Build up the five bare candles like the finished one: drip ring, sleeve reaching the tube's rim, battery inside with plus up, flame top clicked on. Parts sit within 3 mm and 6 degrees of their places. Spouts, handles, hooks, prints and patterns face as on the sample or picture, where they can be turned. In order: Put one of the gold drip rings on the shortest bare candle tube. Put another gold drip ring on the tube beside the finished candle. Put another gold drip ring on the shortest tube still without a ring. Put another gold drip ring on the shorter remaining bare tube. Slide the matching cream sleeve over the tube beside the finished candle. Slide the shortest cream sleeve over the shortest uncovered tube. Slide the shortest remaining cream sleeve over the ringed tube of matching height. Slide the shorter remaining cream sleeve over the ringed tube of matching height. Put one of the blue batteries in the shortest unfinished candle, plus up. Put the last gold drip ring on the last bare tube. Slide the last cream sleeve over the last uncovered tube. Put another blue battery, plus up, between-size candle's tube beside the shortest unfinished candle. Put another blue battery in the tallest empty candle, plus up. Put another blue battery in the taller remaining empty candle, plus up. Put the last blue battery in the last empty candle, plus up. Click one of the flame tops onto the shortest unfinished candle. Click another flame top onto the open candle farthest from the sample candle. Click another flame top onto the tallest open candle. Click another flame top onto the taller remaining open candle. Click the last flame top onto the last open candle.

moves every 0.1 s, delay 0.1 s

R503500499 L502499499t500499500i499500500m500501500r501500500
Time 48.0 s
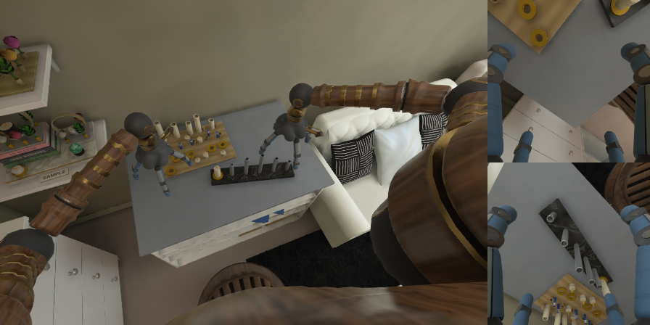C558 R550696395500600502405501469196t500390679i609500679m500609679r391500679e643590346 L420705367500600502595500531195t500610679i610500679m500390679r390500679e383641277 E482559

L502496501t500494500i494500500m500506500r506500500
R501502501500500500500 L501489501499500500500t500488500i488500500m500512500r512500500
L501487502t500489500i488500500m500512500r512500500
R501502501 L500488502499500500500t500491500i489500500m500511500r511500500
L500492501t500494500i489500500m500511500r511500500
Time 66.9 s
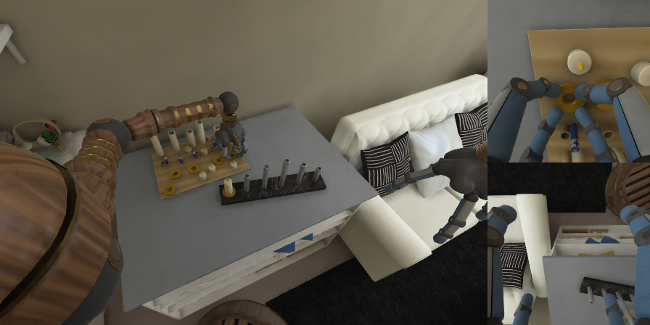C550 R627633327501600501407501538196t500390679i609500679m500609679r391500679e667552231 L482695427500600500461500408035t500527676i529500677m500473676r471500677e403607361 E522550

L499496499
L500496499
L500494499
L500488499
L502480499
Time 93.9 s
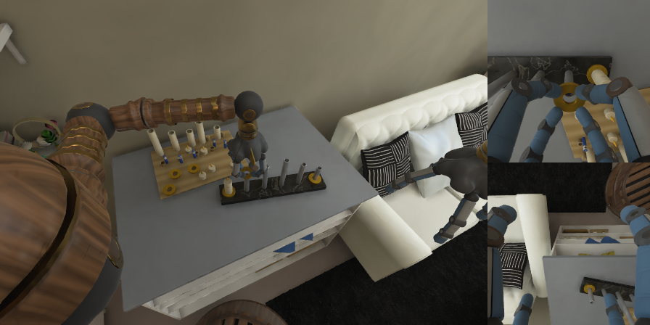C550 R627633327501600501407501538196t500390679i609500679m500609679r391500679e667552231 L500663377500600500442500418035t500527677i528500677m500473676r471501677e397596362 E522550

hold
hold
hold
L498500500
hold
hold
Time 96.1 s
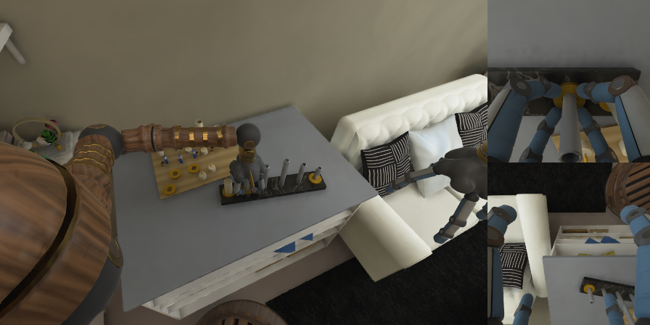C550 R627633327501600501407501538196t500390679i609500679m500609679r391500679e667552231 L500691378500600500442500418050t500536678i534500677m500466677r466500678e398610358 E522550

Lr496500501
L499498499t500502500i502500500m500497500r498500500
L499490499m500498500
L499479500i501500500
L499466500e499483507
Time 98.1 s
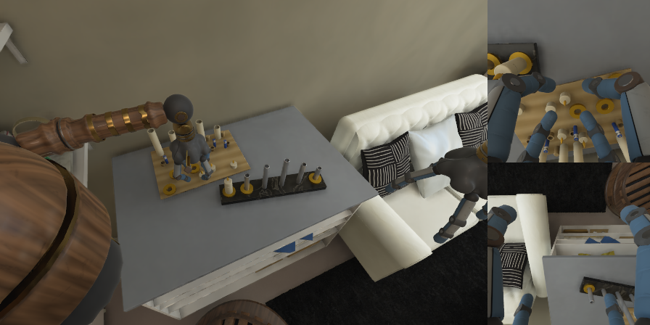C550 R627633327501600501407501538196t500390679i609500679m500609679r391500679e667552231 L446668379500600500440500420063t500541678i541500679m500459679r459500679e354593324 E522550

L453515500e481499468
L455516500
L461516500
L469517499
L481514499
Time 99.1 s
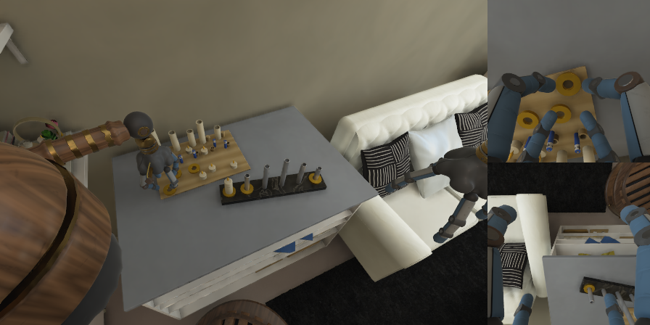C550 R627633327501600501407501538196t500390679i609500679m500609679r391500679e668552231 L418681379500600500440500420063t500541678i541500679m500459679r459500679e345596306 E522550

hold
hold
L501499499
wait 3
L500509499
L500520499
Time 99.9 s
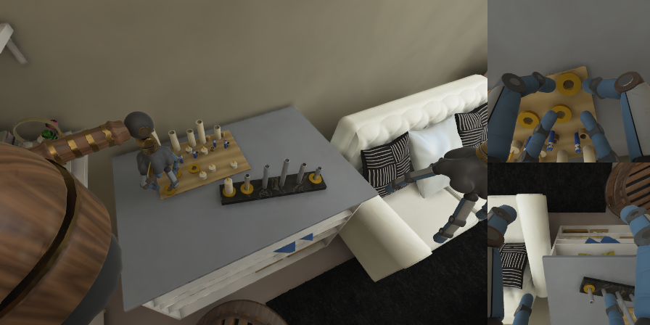C550 R627633327501600501407501538196t500390679i609500679m500609679r391500679e668552231 L418681379500600500440500420063t500541678i541500679m500459679r459500679e345596306 E522550

L500527499e505512503
L500527499t500498500i498500500m500503500r502500500
L500520499t500496500i496500500m500505500r504500500
L500512499i496500500r504500500
L500505498t500496500i496500500m500505500r505500500
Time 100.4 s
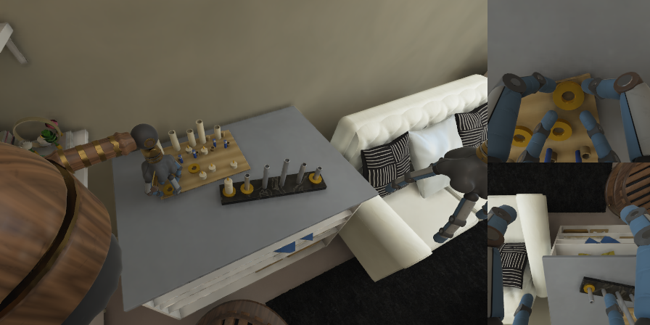C550 R627633327501600501407501538196t500390679i609500679m500609679r391500679e668552231 L418694379500600500440500420059t500539678i539500679m500461679r460500679e347602306 E522550

L500501499t500496500i496500500m500505500r505500500
L500499499t500496500i496500500m500505500r505500500
Lt500496500i496500500m500505500r505500500
Lt500497499i495500498m500506498r505500498
L500499499t500490495i484500493m500517492r516500492
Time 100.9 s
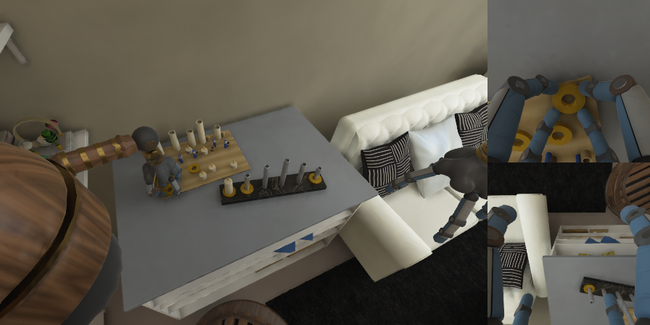C550 R627633327501600501407501538196t500390679i609500679m500609679r391500679e668552231 L418696379500600500440500420049t500535679i535500679m500466680r466500679e347603306 E522550

L500499499i485500493m500516492r515500493
L500499499t500496498i494500498m500507497r506500498
L500500499500501500500t500501501m500502499
Li496499498m500503498r504500498
Lt500499500i494499498m500504498r505500498
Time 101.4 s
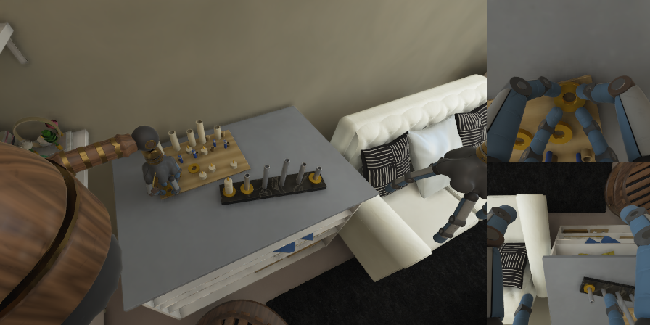C550 R627633327501600501407501538196t500390679i609500679m500609679r391500679e668552231 L418695379500600500439500420037t500529676i530501677m500473676r471500677e347602306 E522550

Li493499497m500506497r506500497
Lt500498499i492499496m500507497r508500496
Lt500497499i491499496m500508497r509500496
Lt500496498i490499495m500509496r510500495
Li489499495m500510495r511500495
Lt500495497i487499494m500511494r512500494
Lt500494497i486499493m500512494r513500493
Lt500493497i485499493m500513493r515500493
Lt500492496i484499492m500514492r516500492
Lt500491496i483499492m500515492r517500492
Li482499491m500517492r518500491
L500499499t500490495i481499490m500518491r519500490
L500498499t500491496i482499491m500516492r517500491
L500497499t500492496i484499492m499514492r515500492
L500496499t500493497i485498493m499513493r514500493
L500496499t500494497i486498493m500512494r513500494
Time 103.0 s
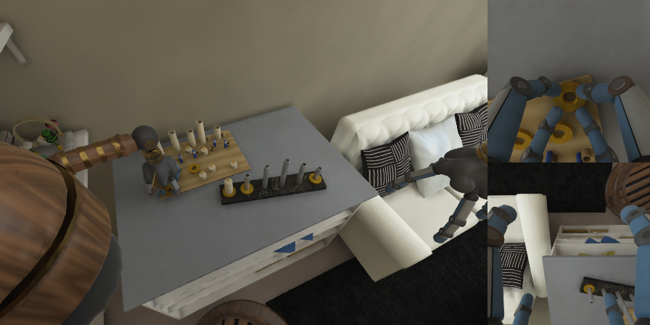C550 R627633327501600501407501538196t500390679i609500679m500609679r391500679e668552231 L418695379500600500439500420036t500529676i530502677m500473676r471500677e347602306 E522550

L500496499i487498494m500511494
L500495499m500510495r512499494
L500495499t500495497i488498494
hold
Lt500495498r511500495
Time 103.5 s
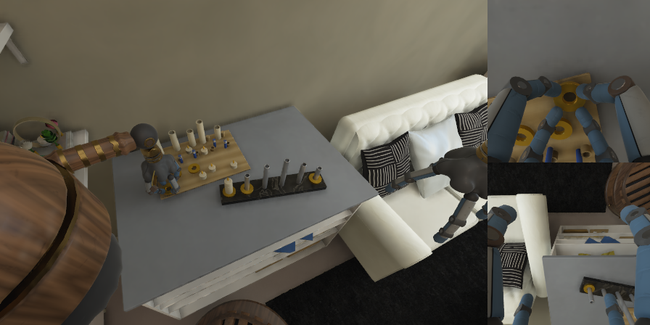C550 R627633327501600501407501538196t500390679i609500679m500609679r391500679e668552231 L418692379500600500439500420036t500529676i530501677m500473676r471500677e346601306 E522550

hold
Li489499495r511500495
L500497499m499509496
L501489499
L502479499
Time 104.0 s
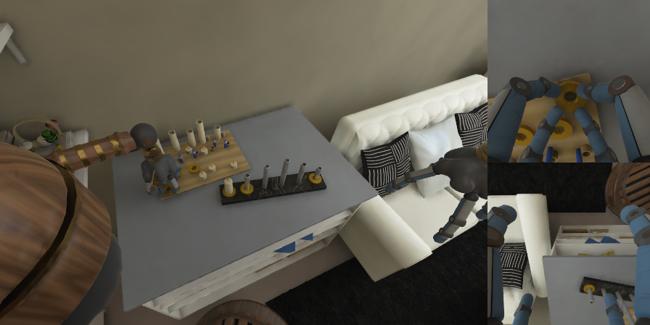C550 R627633327501600501407501538196t500390679i609500679m500609679r391500679e668552231 L418691379500600500439500420036t500530677i529500677m501475676r471499677e346600306 E522550

L508467499
L516459500e502481517
L527460501e507482526
L536465502m499507496
L543472502
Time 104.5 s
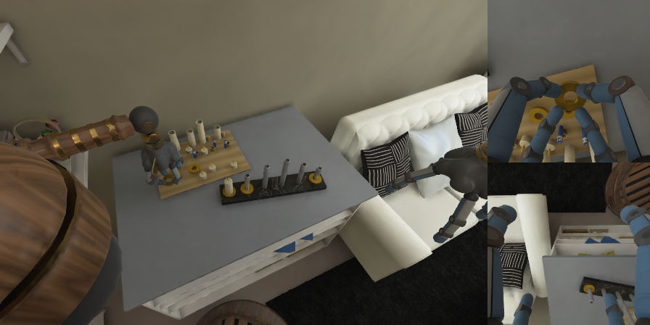C550 R627633327501600501407501538196t500390679i609500679m500609679r391500679e668552231 L426674380500600500439500420035t500530677i529501677m501475676r472499677e347593312 E522550

L547479502500499500500
L549484502e527499542
L550487502e530499542
L550487502e533499541
L550487501e536499540
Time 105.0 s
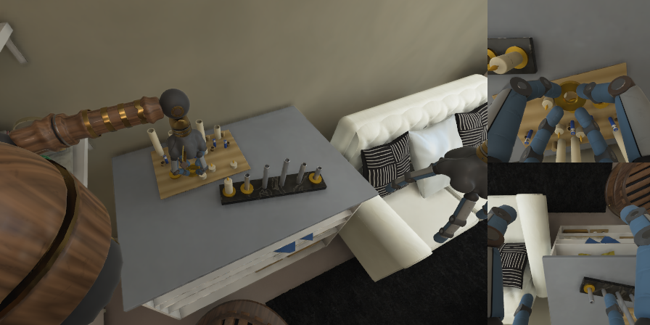C550 R627633327501600501407501538196t500390679i609500679m500609679r391500679e667552231 L454662381500600500440500420035t500530677i529501677m501475675r472499677e363591337 E522550

L549487502e538499538
L549488502e540499536
L549488502500499499500e541497534
L549487502
L549487502
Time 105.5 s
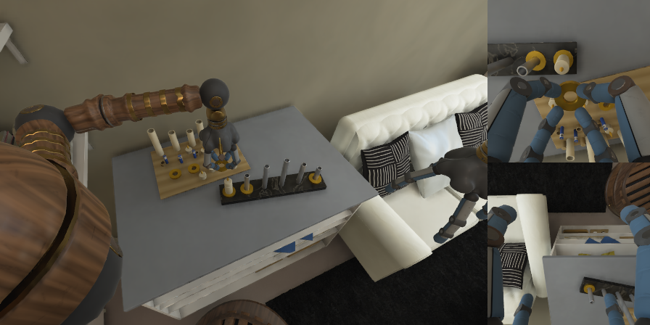C550 R627633327501600501407501538196t500390679i609500679m500609679r391500679e667552231 L479656383500600500441499419035t500530677i529501677m501475675r472499677e380589353 E522550

L550487502
L549487502e547494525
L549487502501499500500e548492523
L549487502e549493520
L549488502e548493517
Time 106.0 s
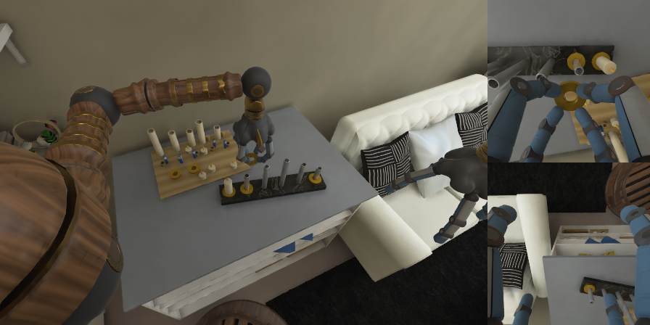C550 R627633327501600501407501538196t500390679i609500679m500609679r391500679e667552231 L510649384499600500442499419035t500530677i529501677m501475675r472499677e410585370 E522550

L548488502e548492514
L548487502e548494511
L549489502500499499500e550493509
L549495502e550496506
L546505502e548500503
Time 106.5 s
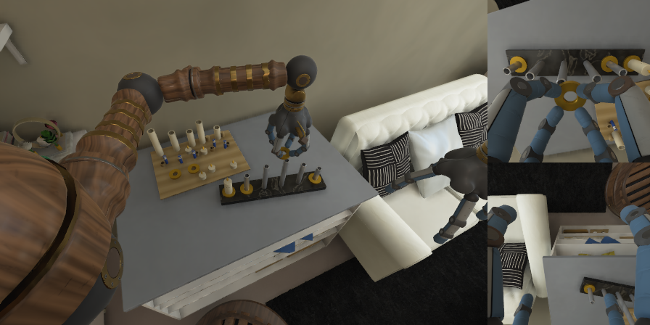C550 R626633327501600501407501538196t500390679i609500679m500609679r391500679e667552230 L536643386499600499442499418035t500530677i529501677m501475675r472499677e432582375 E522550

L541517502
L528526501
L514530501
L503525501
L499515499
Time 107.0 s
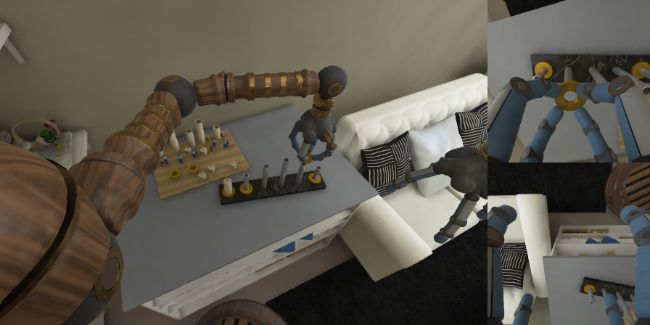C550 R626633327501600501407501538196t500390679i609500679m500609679r391500679e666551230 L555655387499600499443499418035t500530677i529501677m501475675r472499677e451587375 E522550

L498507499
hold
hold
hold
hold
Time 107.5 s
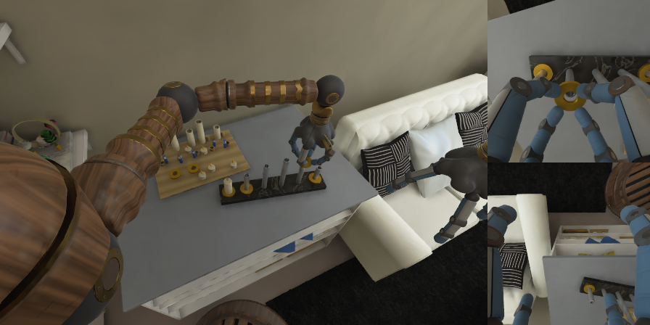C550 R626633327501600501407501538196t500390679i609500679m500609679r391500679e667551230 L555658387500600500443500418035t500530677i529501677m501475675r472499677e451588375 E522550

hold
L497499500
hold
hold
hold
L499504501e504498500
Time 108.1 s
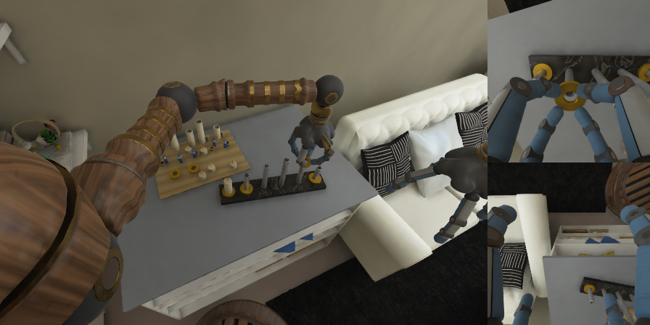C550 R626633327501600501407501538196t500390679i609500679m500609679r391500679e667551230 L555658387500600500443500418035t500530677i529501677m501475675r472499677e451588375 E522550

L499508502e503502499
L499509501e504504499
L498509499e503505499
L498510499
L499515499
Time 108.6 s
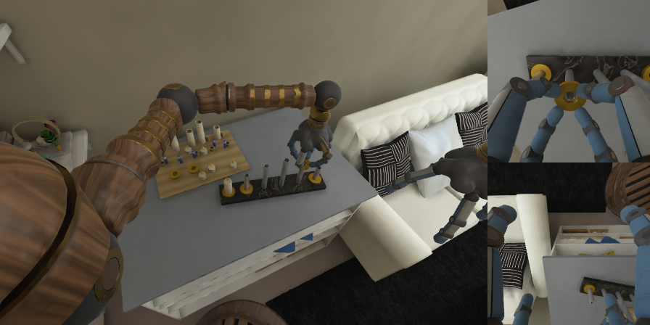C550 R626633327501600501407501538196t500390679i609500679m500609679r391500679e667552230 L555663388500600500442500418035t500530677i529501677m501475675r472499677e451590374 E522550

L499526499
L499535499
L498538500e505518495
L498538499e505516495
L498532499
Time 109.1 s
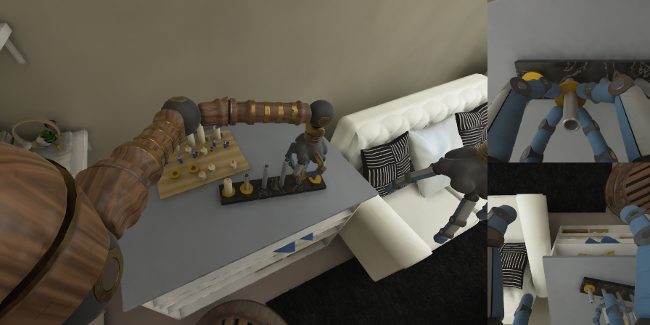C550 R626633327501600501407501538196t500390679i609500679m500609679r391500679e667552230 L555680388499600499442499418033t500529677i529500677m501477674r472499677e452598372 E522550

L498525500t500496498r510501495
L499516501t500500499i496501498m500496502r501501499
L498510501t500507501i505501501m500486505r487500504
L498504501t500511503i512500503m500480507r481500506
Lt500510503i513500503m500483505r484500505
